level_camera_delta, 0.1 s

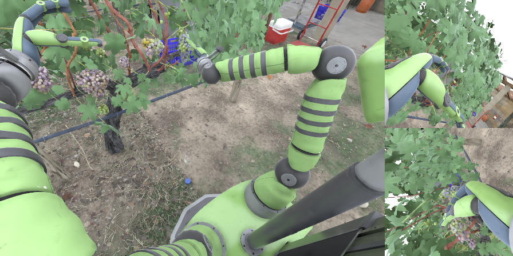R 8 369 839, -65 -30 70, 43 62 66, 15, tips 16 17 147, 15 59 143, 6 35 80. L -257 181 468, 69 2 73, 69 31 -66, 118, tips 15 27 141, 23 -110 144, 6 -110 144. Camera 1438, 5 76 65, 100 -6 0

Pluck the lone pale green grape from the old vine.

R447514543495502507497t499503500i500499500m500500496 L500500500500500500500
